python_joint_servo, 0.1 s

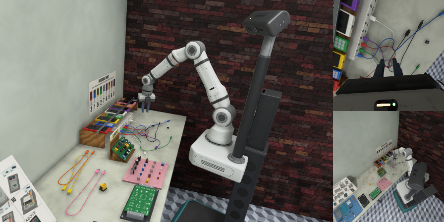R joints 0 31 104 -3 43 43, 596 -8 968, 4 -3 -100, -65 -76 0, 22. Torso joints 532. Base. Camera -156 1207 1549, 40 -84 -37, -87 -47 12
arm.servo_j([0.001, 0.539, 1.817, -0.049, 0.742, 0.745])
arm.gripper.move(0.022)
torso.move(0.532)
base.move(0.000, 0.000, 0.000)

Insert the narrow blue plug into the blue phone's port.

arm.servo_j([0.124, 0.543, 1.843, -0.084, 0.707, 0.902])
